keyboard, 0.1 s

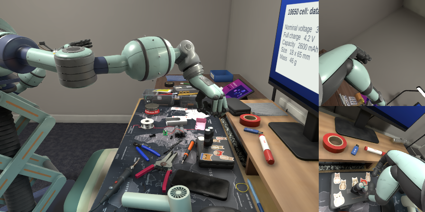R 157 298 661, -1 100 -1, 75 0 -66, 7, tips 17 31 106, 18 63 108, 7 43 74, -10 40 66. L -416 129 1257, 90 -17 -40, -37 20 -91, 96, tips 15 12 123, 21 -106 124, 4 -106 125, -13 -107 122. Camera 433, -1 36 93, 100 2 0

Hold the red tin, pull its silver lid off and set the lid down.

-
